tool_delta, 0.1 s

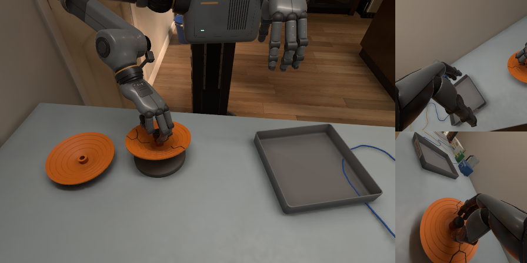R -105 433 408, -2 98 -19, 71 -12 -69, 41, tips 17 18 124, 26 76 125, 6 75 125, -13 40 66. L 156 241 471, 0 100 0, -9 0 100, 96, tips 17 13 122, 29 -106 123, 6 -107 125, -18 -107 121. Base. Camera 517, 0 73 69, 100 0 0

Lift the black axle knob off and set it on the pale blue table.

R502500500499500534501t500499500i500500500m500501500r500500501 L500500500 B500500500
